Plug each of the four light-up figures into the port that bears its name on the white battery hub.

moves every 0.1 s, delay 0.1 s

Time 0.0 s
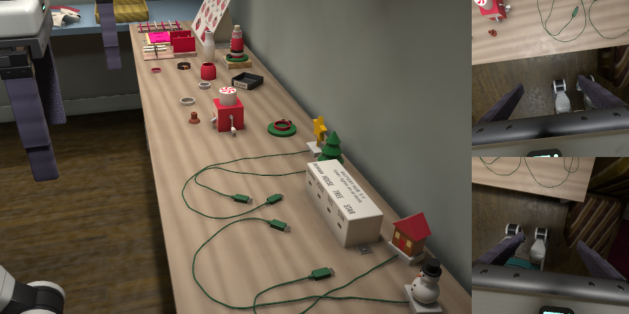C531 R446566366500600500526500403128e435512293 L442569461500600500526500403128e388513511

hold
B505500500
B518500500
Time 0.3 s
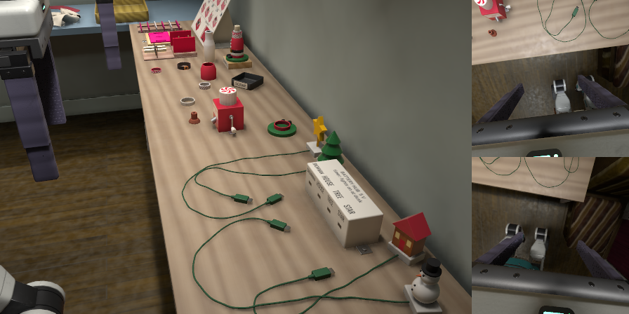C531 R446566366500600500526500403128e435512293 L442569461500600500526500403128e388513511

B534500500
B542500500
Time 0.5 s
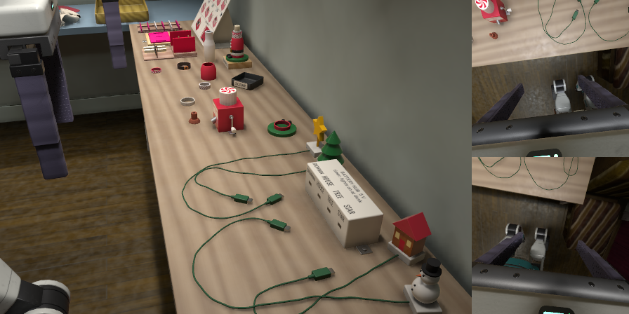C531 R450566367500600500526500403128e438512293 L446569462501600500526500403128e391513512

B540500500
B528500500
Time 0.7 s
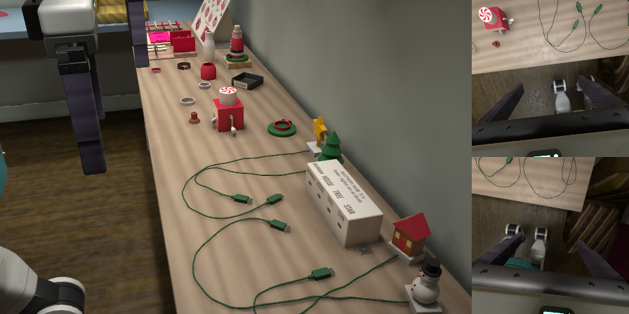C531 R461566370500600500526500403128e447512296 L457570464500600500526500403128e400513515

hold
hold
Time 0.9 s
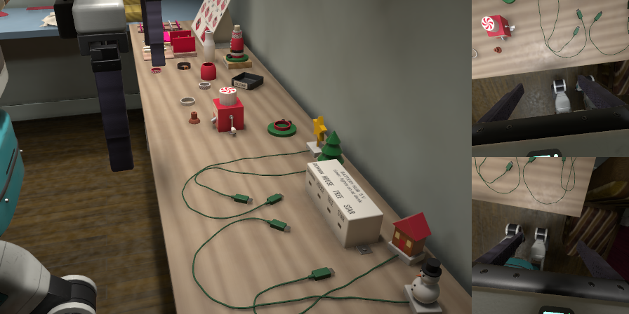C531 R466566371500600500526500403128e454512298 L462570466500600500526500403128e407513516

hold
hold
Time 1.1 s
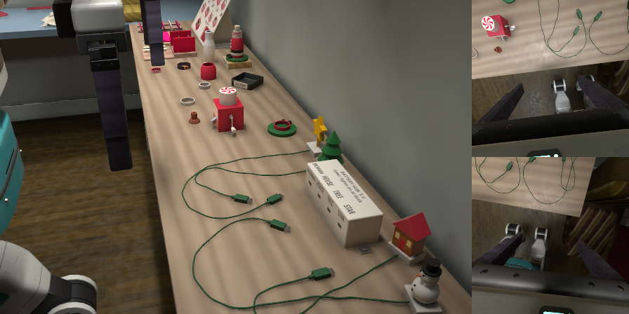C531 R465566371500600500526500403128e455512298 L461569465500600500526500403128e407513516

hold
hold
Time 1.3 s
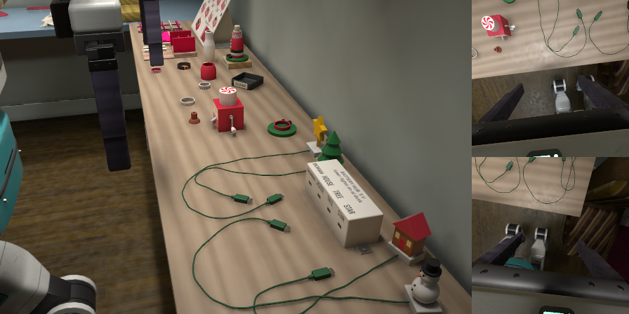C531 R465566371500600500526500403128e454512297 L461569465500600500526500403128e406513516

R501501501500500500460 L498500500
R506506507500499499460 L491500501
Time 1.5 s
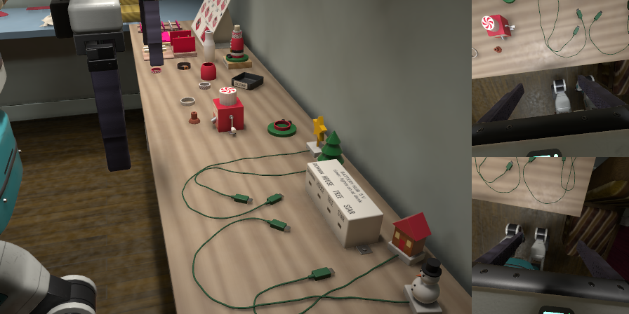C531 R465566371500600500526500403128e454512297 L461569465500600500526500403128e406513516

R511513513501498498460 L482500503
R516519520502498497460 L473500505
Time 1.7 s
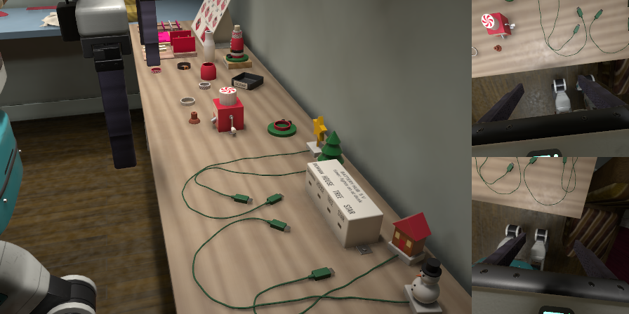C531 R467568373501600500527500404102e455512299 L458569466500600500526500403128e405514517

R520523525502497496460 L468500505
R524527529502496495460 L466500505
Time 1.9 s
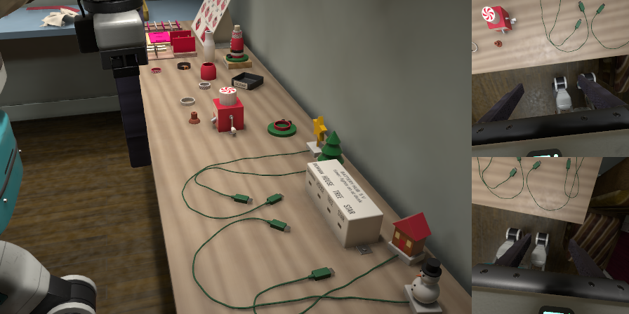C531 R471573378503600502528501404088e458513301 L452569467501600500526500403128e401515520

R527530531503495493460e515504520 L466500505e476504511
R528530532504494492471e514505520 L469500505e477503509
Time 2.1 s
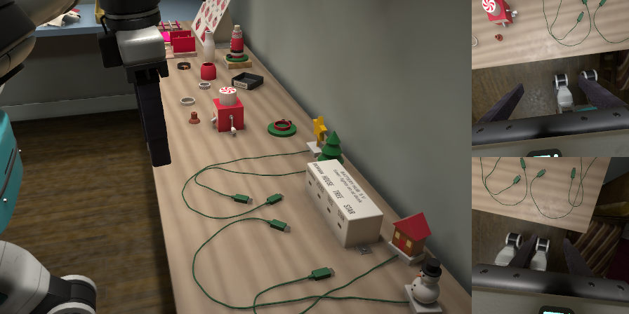C531 R476579384507600503531501405049e462514306 L444569468501600500526500403128e396516523

R528530533505493491500e515509520 L473500504
R528531534505493491500e515511520 L478500503
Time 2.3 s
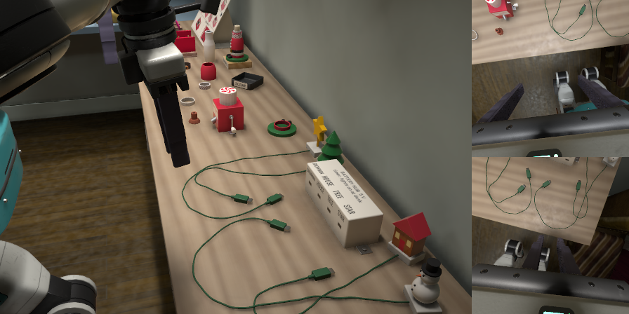C531 R482586392513599507536502407031e465515311 L437569469501600500526500403128e391517525

R529530533505493491500e514512521 L481500503
R529529533505493491500 L485500502
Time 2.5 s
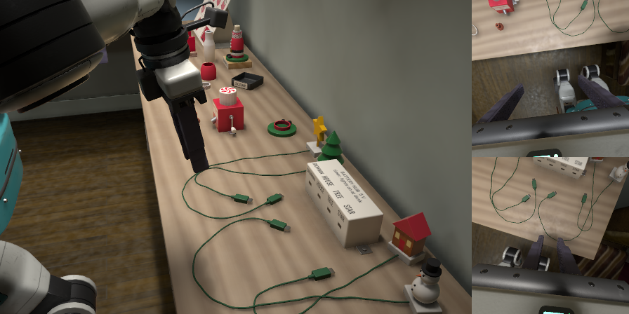C531 R488593399518598511541502409031e468517316 L433569469501600500526500403128e387518526

R528530534505493490500 L488500501
R528530534505493490500 L494500501
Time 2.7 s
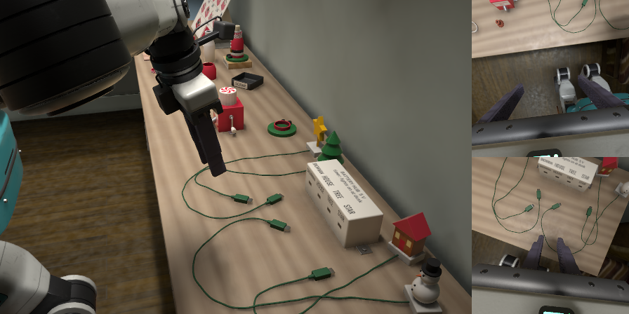C531 R494599406524596515546502411031e471520321 L430569470501600500526500403128e385519527

R528529533505493491500
R527528532504493492500 L500500500
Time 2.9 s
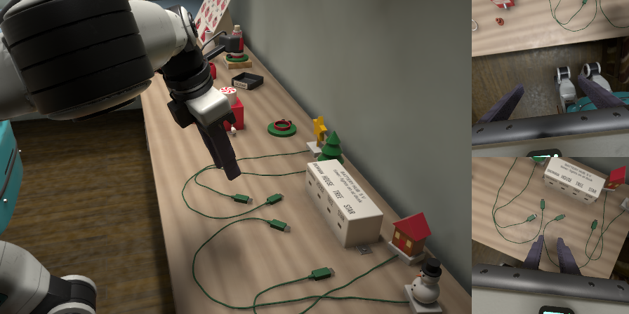C531 R500606414529594520551502414031e474524326 L429569470500600500526500403128e384520528

R526527530504494493500
R524524528504495493500
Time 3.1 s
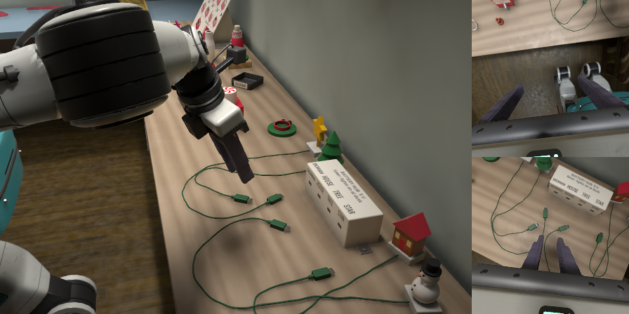C531 R506612421533591524556501417031e477528332 L429569470500600500526500403128e384520528

R521522524503496494500
R518519521502497496500e503511518
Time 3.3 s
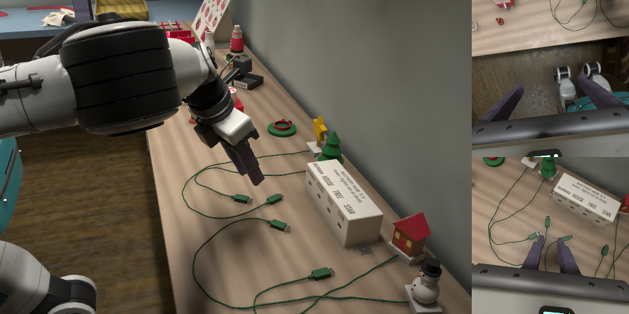C531 R511617427536589527559501419031e478533336 L429569470500600500526500403128e384520528

R515516518502498497500e502509516
R513513514501499497500e502511513
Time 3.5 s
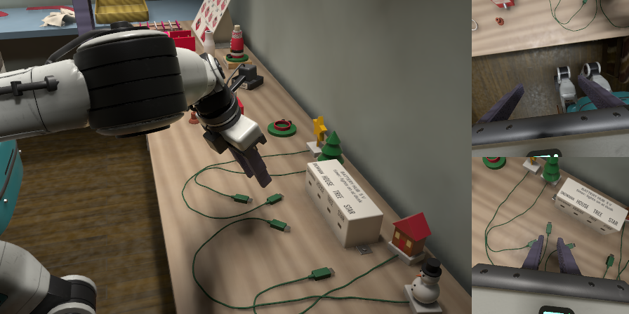C531 R514622431538588529560500420031e479536341 L429569470500600500526500403128e384520528

R510510511501499498500e501509509
R505506507e501506507
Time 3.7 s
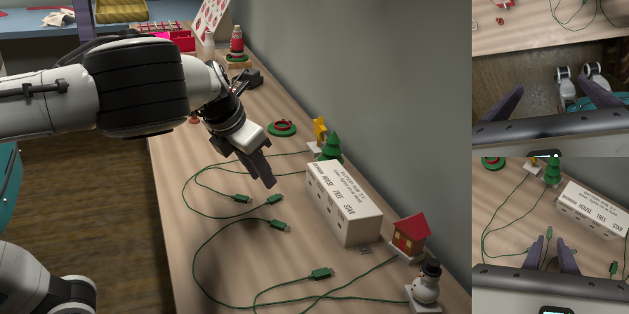C531 R517624434539587530561500421031e479538344 L429569470500600500526500403128e384519528

hold
R501499500
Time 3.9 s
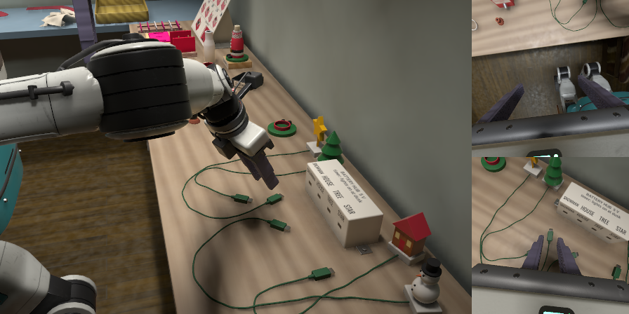C531 R518625436539587530561500421031e480540346 L429569470500600500526500403128e384519528

hold
R501501500
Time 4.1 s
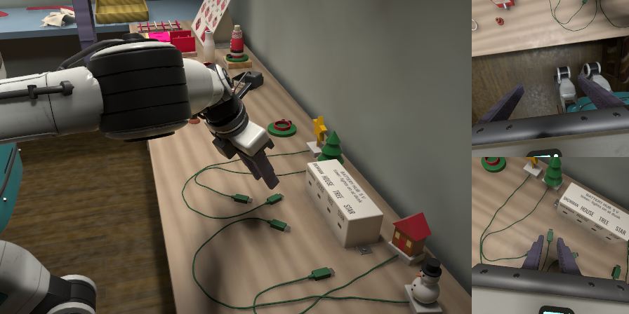C531 R518625435539587531561500421031e480540346 L429569470500600500526500403128e384519528

R503508502
R506517504
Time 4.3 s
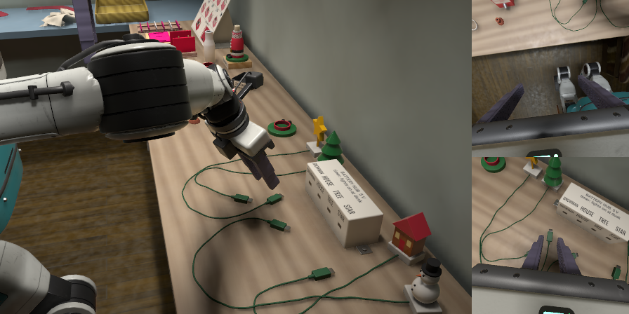C531 R518626436539587531561500421031e480540346 L429569470500600500526500403128e384519528

R507521505
R507520505
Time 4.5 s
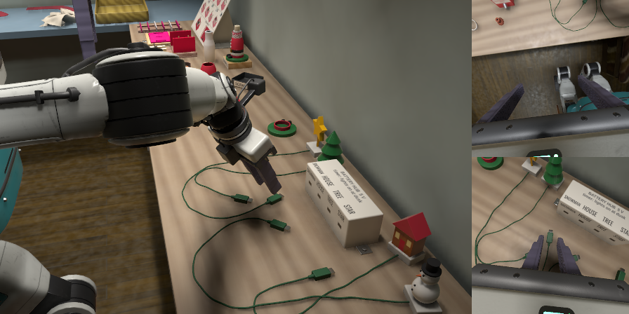C531 R520630437539587531561500421031e480542347 L429569470500600500526500403128e384519528

R506517504500501499500
R504514503
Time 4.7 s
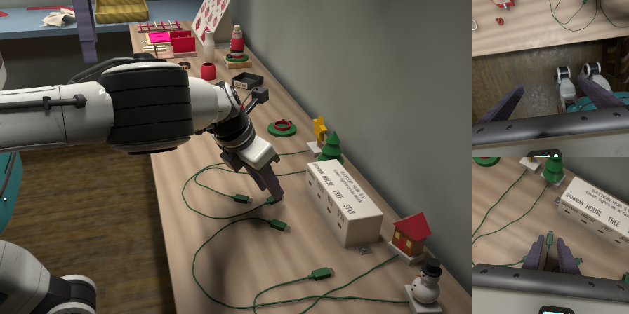C531 R521635438539587530561500421031e480545349 L429569470500600500526500403128e384519528

R503511503
R502509502
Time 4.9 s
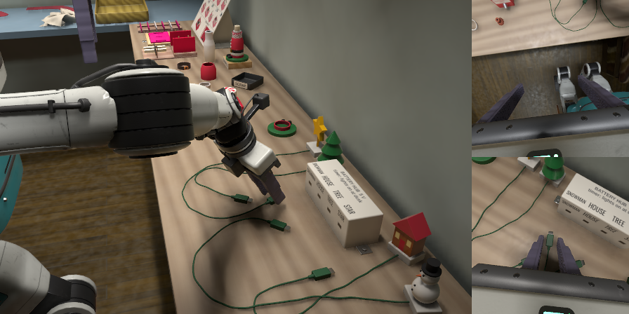C531 R522637438540587530561500420031e480548351 L429569470500600500526500403128e384519528

hold
hold
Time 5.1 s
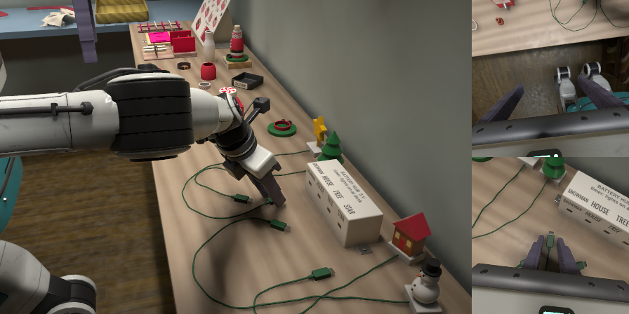C531 R522639439540587530561500420031e480549352 L429569470500600500526500403128e384519528

hold
R501500500500500500469
hold
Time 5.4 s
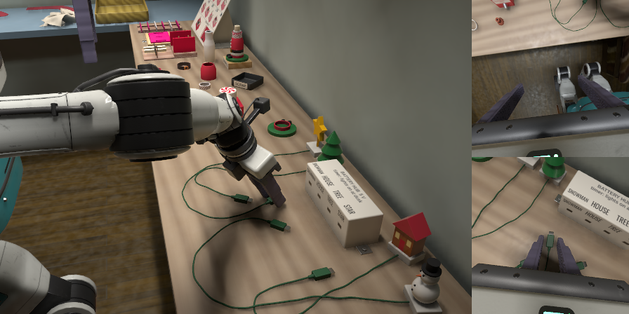C531 R522639439540587530561500420031e480549352 L429569470500600500526500403128e384519528

hold
hold
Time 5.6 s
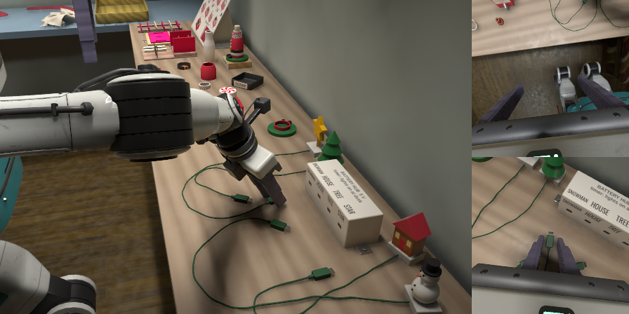C531 R522639439540587530561500420031e480549352 L429569470500600500526500403128e384519528

hold
hold
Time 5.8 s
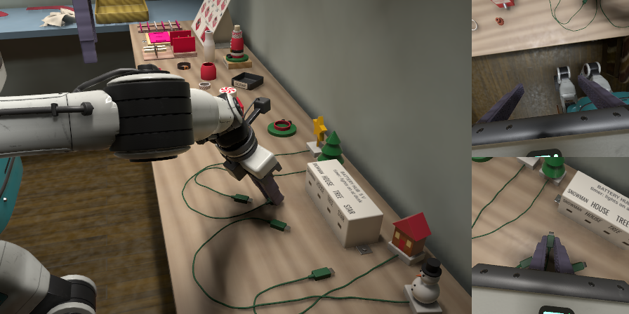C531 R522639439540587530561500420015e480549352 L429569470500600500526500403128e384519528

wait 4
R501492495
R502484489500501500500
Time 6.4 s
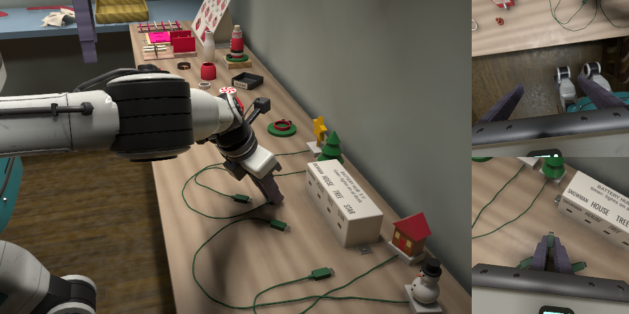C531 R522639439540587530561500420015e480549352 L429569470500600500526500403128e384519528

R505480480500505500500
R507483471500509500500
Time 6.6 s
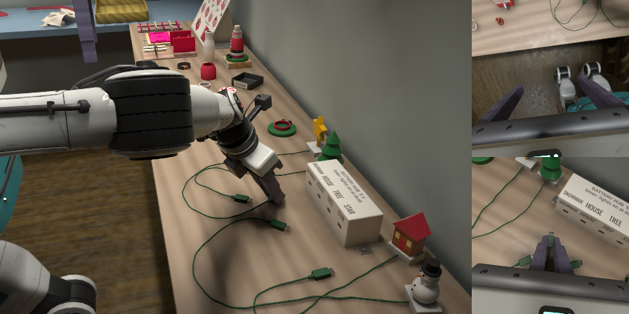C531 R523636437540586530560500420015e480547349 L429569470500600500526500403128e384519528

R509489463500512500500
R511496458500515501500
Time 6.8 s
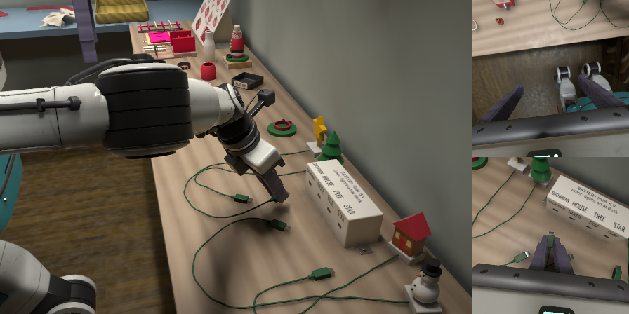C531 R524632430542586528555500416015e480544344 L429569470500600500526500403128e384519528

R511500458500516501500
R512502461500514500500
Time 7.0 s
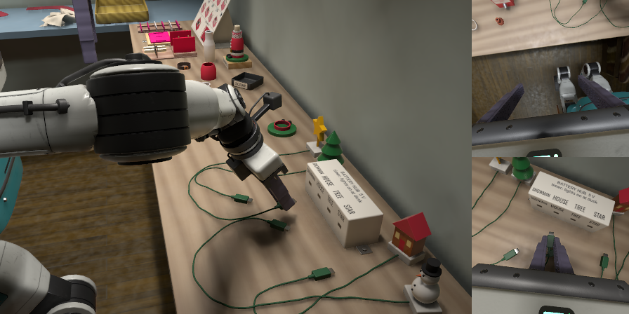C531 R527630421545586523545500411015e480542339 L429569470500600500526500403128e384519528

R516502468499512500500
R519502477499510500500
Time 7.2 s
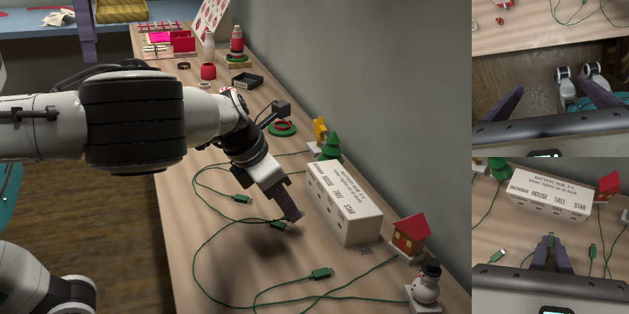C531 R529631413547586518535501406015e480542334 L429569470500600500526500403128e384519528

R521502487499507500500
R520501494500504500500
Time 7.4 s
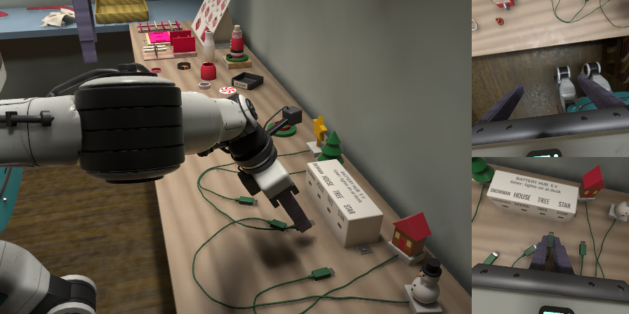C531 R534631407548587514527500404015e480543333 L429569470500600500526500403128e384519528

R516501500
R512501502
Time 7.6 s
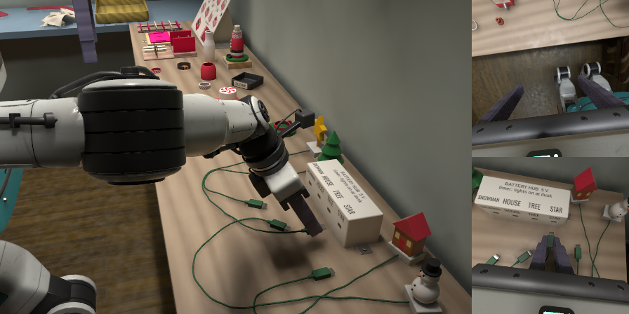C531 R538632406548587512524500403015e480544334 L429569470500600500526500403128e384519528

R507500502
hold
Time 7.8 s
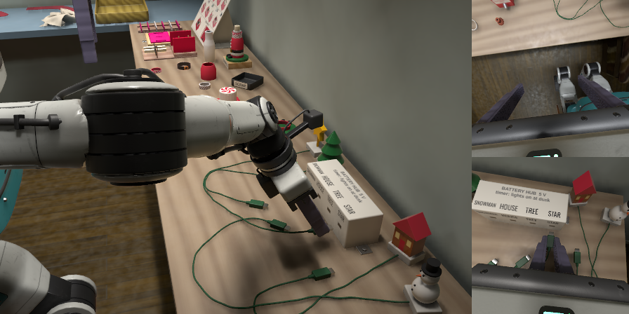C531 R541632406548587512524500403015e480544335 L429569470500600500526500403128e384519528

hold
hold
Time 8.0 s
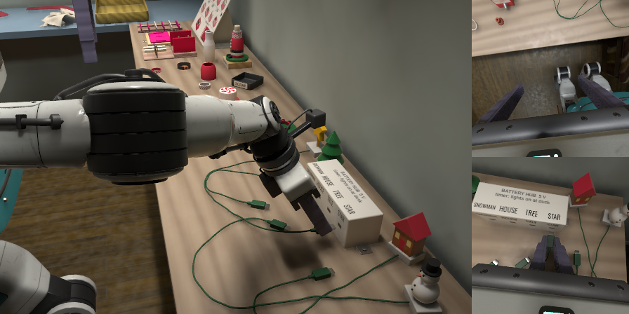C531 R542632406548587512524500403015e480545335 L429569470500600500526500403128e384519528

R504500501
R508500502
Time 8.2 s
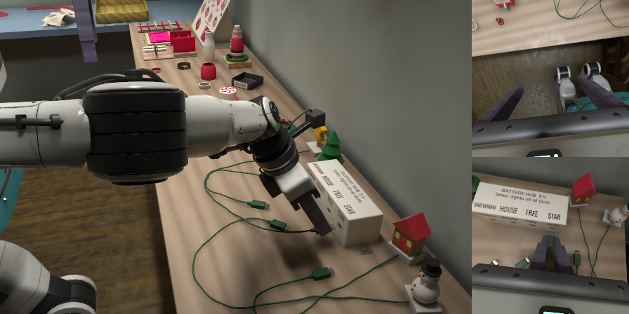C531 R542632406548587512524500403015e480545335 L429569470500600500526500403128e384519528

R508500502
R507500502
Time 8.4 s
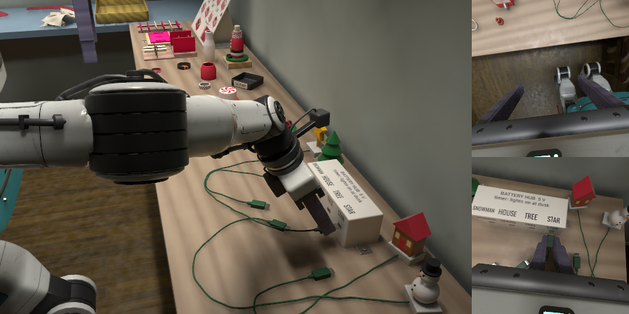C531 R544632407548587512524500403015e480545336 L429569470500600500526500403128e384519528

R507500502500500499500
R508500502
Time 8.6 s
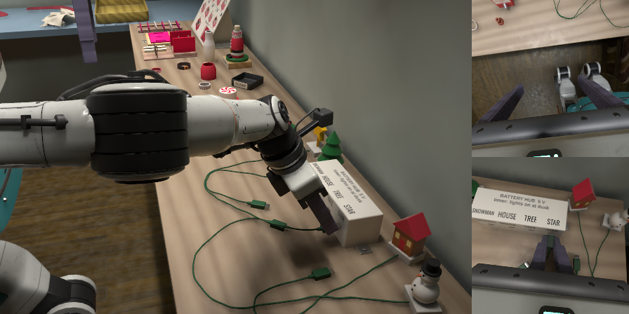C531 R545632407548587512524500403015e480545337 L429569470500600500526500403128e384519528

R509500502501500498500
R510500502
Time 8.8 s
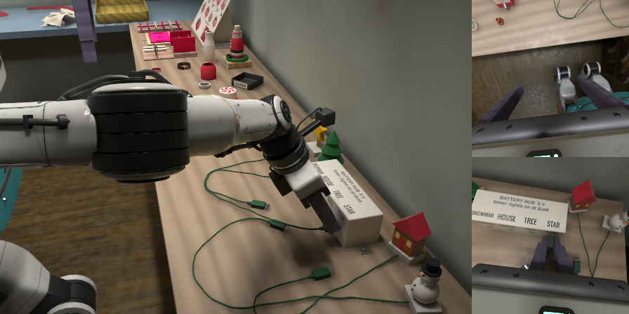C531 R546632408549587512524500403015e480546338 L429569470500600500526500403128e384519528

R511500502501500497500
R514501502
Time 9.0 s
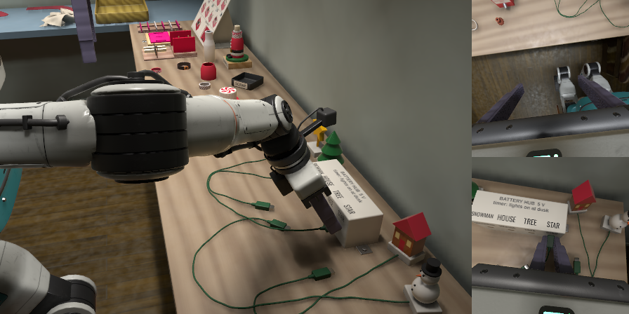C531 R546632408548587512524500403015e480546338 L428569470500600500526500403128e384519528

hold
R514501502501500496500
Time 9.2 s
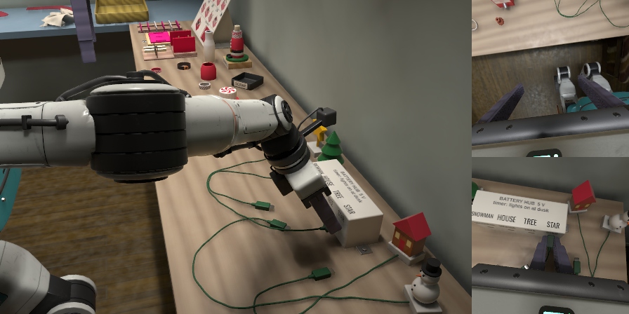C531 R546632408548587512524500403015e480546338 L428569470500600500526500403128e384519528

hold
hold
R506500501501500498500e500497501
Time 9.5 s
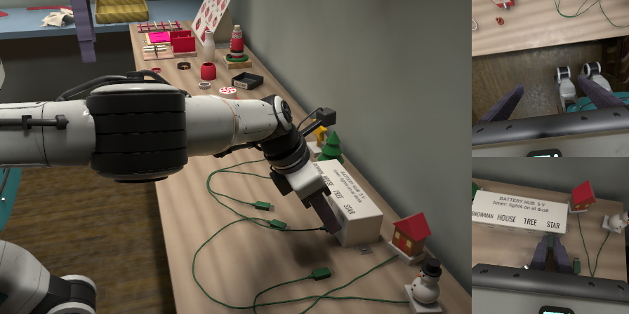C531 R546632408549587512524500403015e480546338 L428569470500600500526500403128e384519528

R499500499500500499500
R498500499500500500500
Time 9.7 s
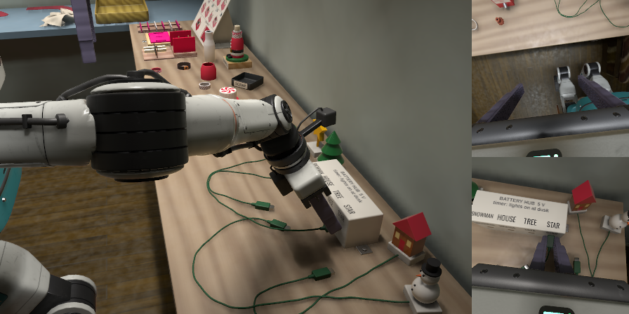C531 R546632408549587512524500403015e480546338 L428569470500600500526500403128e384519528

hold
hold
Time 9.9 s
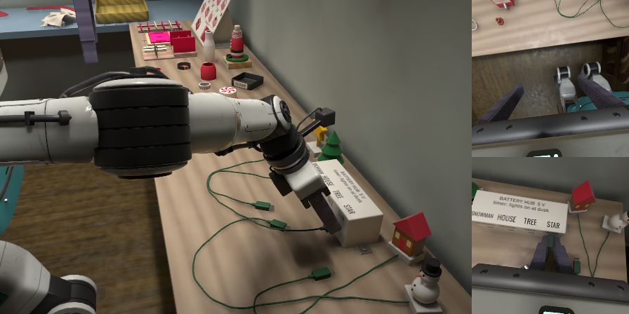C531 R546632408549586512524500403015e480545338 L429569470500600500526500403128e384520528

hold
R498500499500500500516
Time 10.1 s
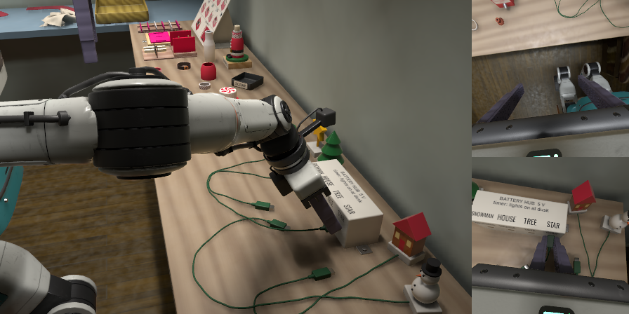C531 R546632408549586512524500403015e480545338 L429569470500600500526500403128e384519528

hold
hold
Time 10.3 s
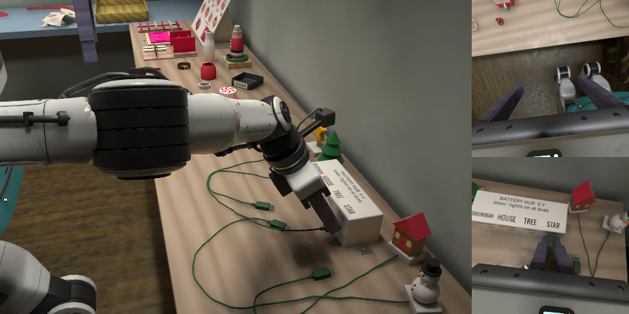C531 R546632408549586512524500403015e480545338 L429569470500600500526500403128e384519528

hold
hold
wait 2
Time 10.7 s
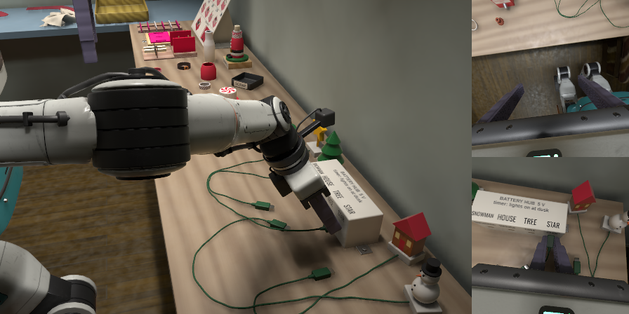C531 R546632408549586512524500403015e480545338 L429569470500600500526500403128e384519528

hold
R496496500
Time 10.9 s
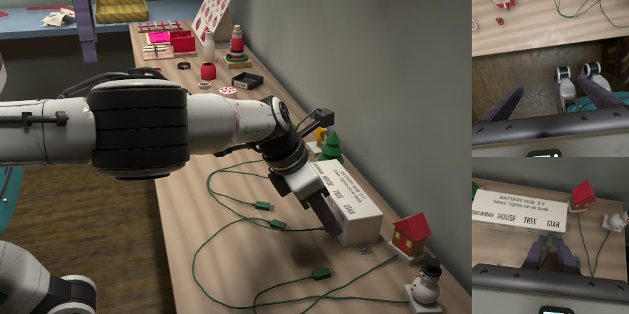C531 R546632407549586512524500403031e480545338 L429569470500600500526500403128e384519528

R490488500500501500500
R485482501500506500500
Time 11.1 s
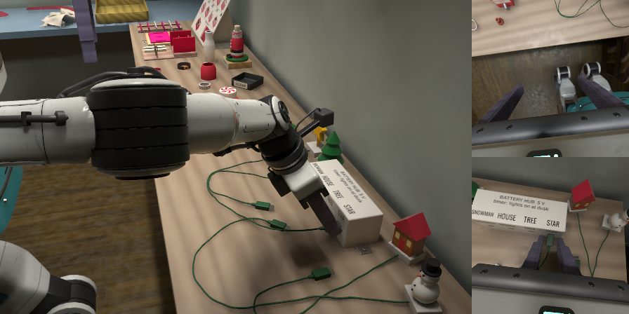C531 R545631407549586512524500403031e480544337 L429569470500600500526500403128e384519528

R480483504500512500500
R479488507500516500500
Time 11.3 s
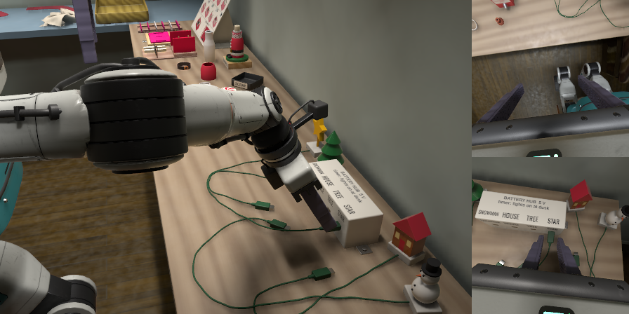C531 R542627407549586510520500402031e480542336 L429569470500600500526500403128e384519528

R480494508500518500500
R481498510500519501500
